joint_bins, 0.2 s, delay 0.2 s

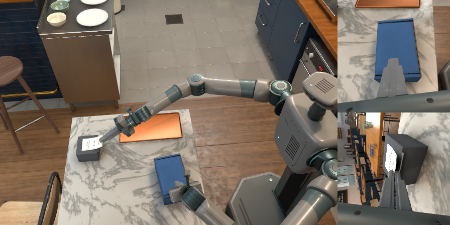R joints 81 35 -88 58 -132 22 138, 993 -325 97, 90 13 -41, -42 6 -90, 0. L joints 81 35 -66 89 -76 73 -33, 683 55 168, 6 -67 -74, -100 -9 0, 0. Torso joints 623. Base. Camera 870 715 1439, -15 -64 -75, -97 23 -1

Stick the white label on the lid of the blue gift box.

139 140 118 147 155 121 106 0 128 128 128 127 128 128 128 0 128 128 128 128
